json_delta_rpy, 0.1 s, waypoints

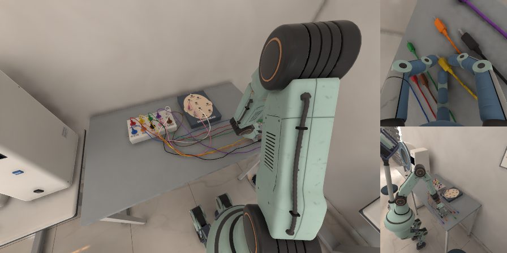R 315 -320 17, 11 -70 -71, -12 70 -70, 22, tips 0 -20 147, 17 7 146, -17 7 145. Base. Head -22 52. Camera 45 183 629, 57 -23 -79, -37 -93 0

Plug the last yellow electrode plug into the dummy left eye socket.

{"arm": {"position": {"x": -0.3, "y": -0.4, "z": -3.2}, "rotation": {"roll": 0.1, "pitch": 0.0, "yaw": -0.1}, "grip": 0.13, "thumb": {"thumb_x": 0.0, "thumb_y": 5.0, "thumb_z": 0.0}, "index": {"index_x": -4.1, "index_y": 1.1, "index_z": 0.7}, "middle": {"middle_x": 3.2, "middle_y": 1.1, "middle_z": 1.8}}, "base": {"forward": 0.1, "left": -0.6, "turn_left": 0.0}, "head": {"pan": 0.4, "tilt": -0.1}}
